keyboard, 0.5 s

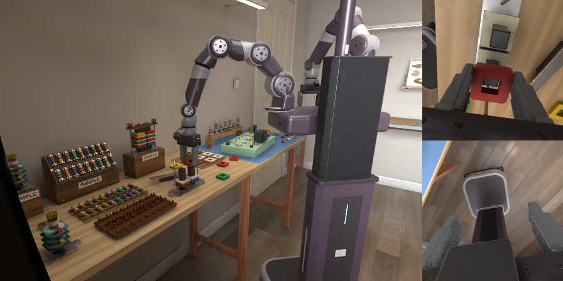R 536 195 1451, 0 100 0, 99 0 15, 94. L -94 378 1078, 0 100 0, -80 0 60, 51. Base. Camera 498, 0 26 97, 100 0 0

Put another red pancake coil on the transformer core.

L> f39 x10
